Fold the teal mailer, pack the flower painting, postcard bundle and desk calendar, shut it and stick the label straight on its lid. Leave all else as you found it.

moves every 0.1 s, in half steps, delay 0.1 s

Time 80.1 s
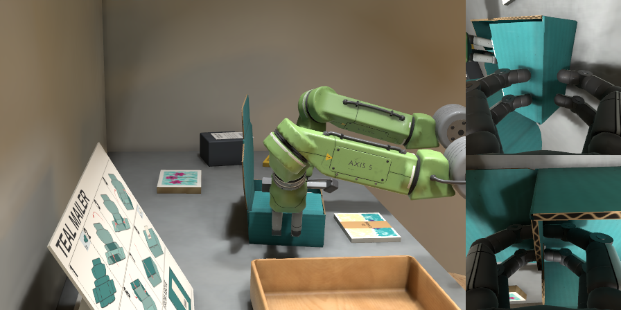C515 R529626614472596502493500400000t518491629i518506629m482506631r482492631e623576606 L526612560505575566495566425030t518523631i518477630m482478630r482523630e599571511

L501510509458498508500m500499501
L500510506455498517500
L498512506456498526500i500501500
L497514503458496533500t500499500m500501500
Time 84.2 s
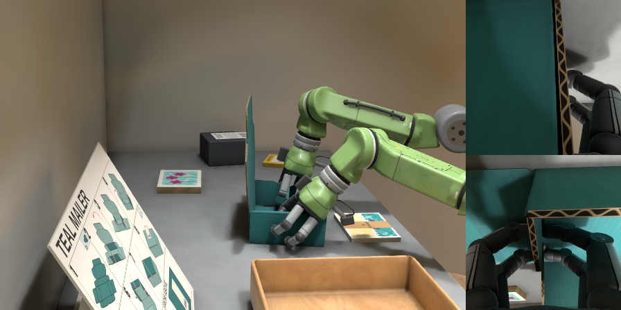C515 R529626614472596502493500400000t520489628i518505628m482507632r482490632e623576607 L521623560435575504493500400005t518511628i518490627m482490627r482512628e622583509

R502494501t500493501i500508500m500507499r500493499 L501498498501500496500t500493496i500510494m500512493r500486492
R508462502497500495500t499485502i500517502m500518499r500484498 Lt500495496i500509495m500510494r500488493
R510428503494500486500t499482503i500519502m500519499r500483498 L503500499500500500500t500493495i500511493m500512492r500486491
R501414509488498471500t499487501i500515502r500488499 Lt500494496i500509495m500510494r500488493
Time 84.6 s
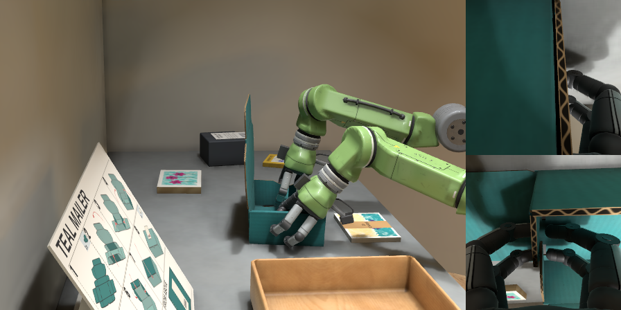C515 R529623615473596501493499400015t520482629i518513628m482514631r482484631e622574607 L521623559436577505493500400005t518512628i518491627m482490627r482512628e622583509

R494414519485498460500t499495500i500508501m500507500
R501428544489498467500t499501499 L500500500
R514446563493498481500t499503500
R521468561497498491500t500502500
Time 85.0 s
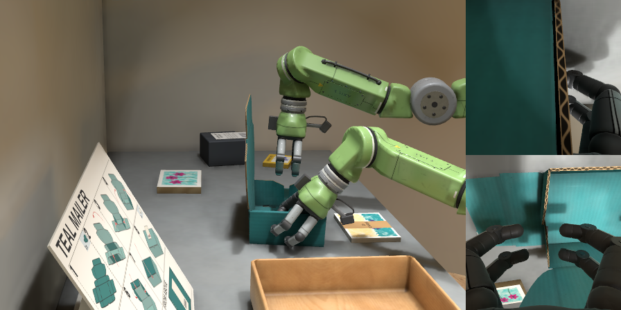C515 R530606619495600493493493401041t519470631i518527630m482528630r482472631e608560611 L521623559436576505493500400005t518512628i518490627m482490627r482512628e622583509

R519480546 Li500509494
R511490524
Lt500493496i500511493m500512493r500486492
Lt500495496i500509494m500510494r500488493
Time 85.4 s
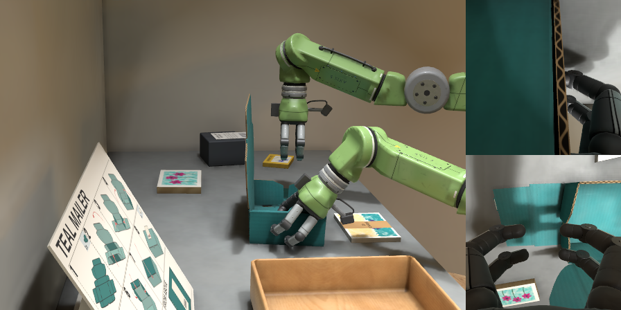C515 R533602629499600491494491401039t519472631i518527630m482528631r482472631e607556615 L521623560436576505493500400005t518512628i518490627m482490627r482512628e622583509

hold
hold
R504498499
L503498499
